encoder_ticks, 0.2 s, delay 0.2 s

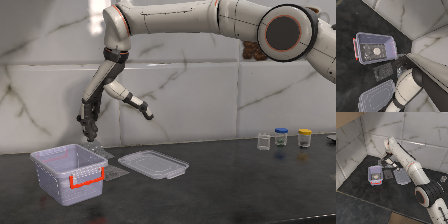R joints -44 55 36 -28 82 -52, 629 521 147, 8 -42 -90, 38 85 -36, 136, tips 21 -28 168, 30 157 172, 6 158 173, -18 158 168, -39 153 142. Torso joints 502. Camera -310 578 395, 96 -20 -22, -21 -98 0
1542,2670,2459,1727,2986,1462,136,21,-28,168,30,157,172,6,158,173,-18,158,168,-39,153,142,502

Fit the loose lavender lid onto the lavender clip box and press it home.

1635,2689,2455,1899,3060,1073,136,21,-24,170,30,157,172,6,158,173,-18,158,168,-40,155,140,502
